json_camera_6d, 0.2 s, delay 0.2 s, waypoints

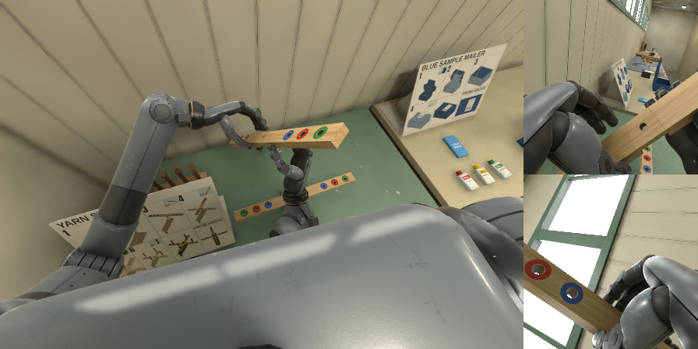R 41 -74 466, -66 -60 -45, 59 -78 18, 30, tips 16 23 123, 26 70 125, 6 70 124, -15 70 121. L -20 -102 541, 68 60 42, -59 79 -18, 47, tips 17 -17 124, 26 -79 125, 6 -81 125, -16 -80 121. Base. Head -14 64. Camera 791, 0 -44 -90
{"right": {"position": [0.041, -0.074, 0.466], "rotation": [0.463, 0.152, -0.873, 0.594, -0.784, 0.179], "gripper": 0.030, "thumb": [0.016, 0.023, 0.123], "index": [0.026, 0.070, 0.125], "middle": [0.006, 0.070, 0.124], "ring": [-0.015, 0.070, 0.121]}, "left": {"position": [-0.020, -0.102, 0.541], "rotation": [0.440, 0.125, -0.889, -0.590, 0.787, -0.181], "gripper": 0.047, "thumb": [0.017, -0.017, 0.124], "index": [0.026, -0.079, 0.125], "middle": [0.006, -0.081, 0.125], "ring": [-0.016, -0.080, 0.121]}, "base": [0.000, 0.000, 0.000], "head": [-0.250, 1.120]}

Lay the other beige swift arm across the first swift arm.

{"right": {"position": [0.041, -0.074, 0.465], "rotation": [0.463, 0.154, -0.873, 0.591, -0.787, 0.175], "gripper": 0.015, "thumb": [0.019, 0.051, 0.114], "index": [0.025, 0.054, 0.120], "middle": [0.006, 0.061, 0.122], "ring": [-0.015, 0.066, 0.120]}, "left": {"position": [-0.013, -0.096, 0.545], "rotation": [0.440, 0.125, -0.889, -0.589, 0.788, -0.180], "gripper": 0.048, "thumb": [0.017, -0.014, 0.123], "index": [0.027, -0.079, 0.125], "middle": [0.006, -0.079, 0.125], "ring": [-0.016, -0.080, 0.121]}, "base": [0.000, 0.000, 0.000], "head": [-0.250, 1.108]}
